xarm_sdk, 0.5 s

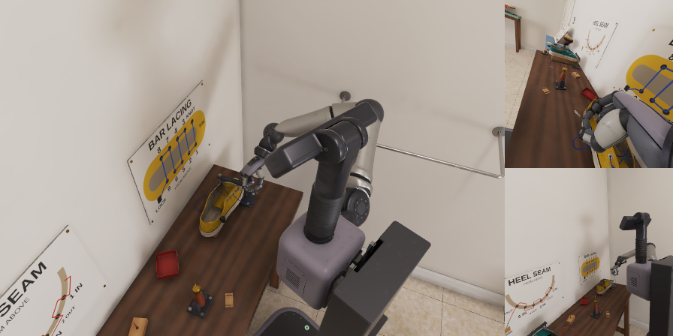R 363 -108 192, -38 24 -89, 36 93 10, 0, tips 15 33 90, 16 44 91, 5 38 53, -8 36 46. Base. Camera -161 426 1098, 48 -49 -73, -71 -71 0
arm.set_servo_cartesian([363.2, -108.0, 191.9, 173.9, -26.2, 161.4])
arm.set_gripper_position(0)
arm.move_thumb(14.6, 33.1, 90.4)
arm.move_index(16.3, 43.6, 91.4)
arm.move_middle(5.5, 37.6, 52.6)
arm.move_ring(-8.3, 35.8, 46.5)
base.move(0.0, 0.0, 0.0)

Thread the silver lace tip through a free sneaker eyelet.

arm.set_servo_cartesian([373.2, -101.7, 355.6, 170.1, -50.2, 152.3])
arm.move_thumb(16.6, 45.3, 82.1)
arm.move_index(18.4, 31.1, 82.4)
arm.move_middle(5.5, 37.6, 52.5)
arm.move_ring(-8.3, 35.9, 46.4)
base.move(-0.2, -0.1, 0.0)
